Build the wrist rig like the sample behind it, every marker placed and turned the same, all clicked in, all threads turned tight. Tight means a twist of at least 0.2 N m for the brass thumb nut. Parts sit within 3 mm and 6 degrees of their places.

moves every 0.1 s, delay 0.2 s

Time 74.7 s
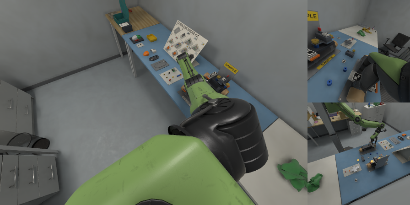C562 R578663384522597512553499415013t515527624i515565626m507545563r490543555e552600328

R509503496499503499500
R507504497499502500500
R504503498
R501503499
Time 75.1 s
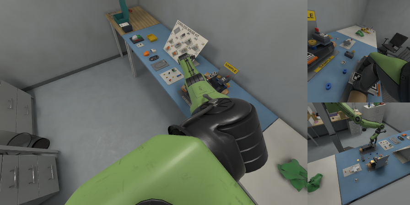C562 R581664382523597510550497413013t515527624i515565626m507545563r490543555e552599329

hold
hold
hold
hold
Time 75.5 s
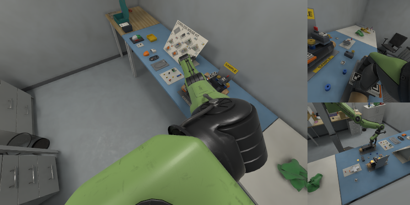C562 R581665382523597510550497413013t515527624i515565626m507545563r490543555e552599330

hold
R499502499
R499503499
R500503499
R500503500
R500503500
R500503500500501501500
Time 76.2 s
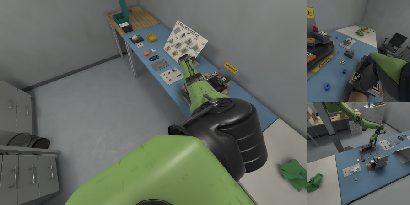C562 R581666382523597510550497413013t515526624i515565626m507545563r490543555e552599330

Rt499511498i502489497
R500502499500500500500t499513497i502487496
Rt500515496i503485495
Rt500517496i502484495
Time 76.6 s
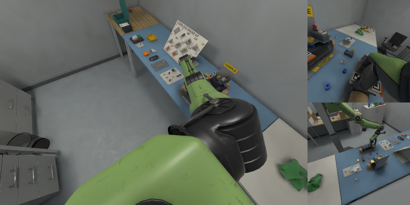C562 R581666382522597510549498413013t515526624i515565626m507545563r490543555e552598331

Rt501519495i503482494
Rt501520494i503480493
hold
hold
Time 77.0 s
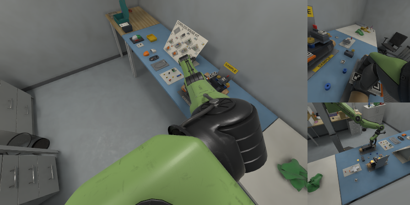C562 R581666382522597510549498413012t515527624i515564625m507545563r490543555e552598330

R500501499t502532487i505469486r500500501
Rt502530489i505471488
Rt501510497i501490497
R500501499t500499500i499501500r500500499
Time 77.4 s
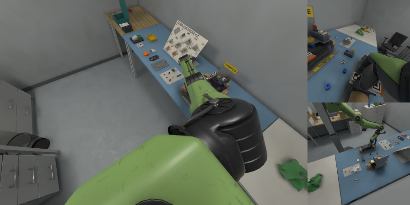C562 R581666382522597510549498413012t515528624i516564626m507545563r490543556e552598330

Rt500497500i500502500r500500499
Rt500497500i500503500
Rt500496500i500504500
Rt500493500i500508500m500499505r500498505
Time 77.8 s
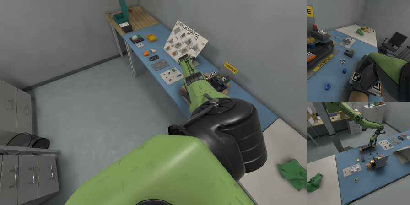C562 R581666382522597510549498413016t515525624i515566626m507545563r490543555e552598330

Ri500506500m500498507r500499506
Rt500498500m500499507r500500506
Rm499500506r500499505
R500498500r500499504
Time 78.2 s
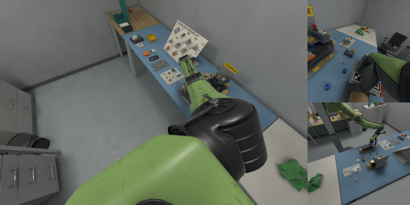C562 R581667382522597510549498413025t515518624i515574626m507543569r490542560e552598330

R500492500499501500500r500499503
R501485501499502499500m500500501
R505478505501503498500
R510475508504503497500t500499501i500501500r500500501
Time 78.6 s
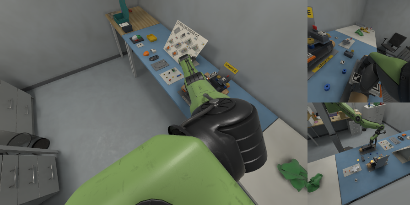C562 R581665382523597509549497413024t515519624i515574626m506543573r490541565e552598330

R514476512508500494500
R517480515512496492500t500499500
R516483514514493492500
R513482514514492492500
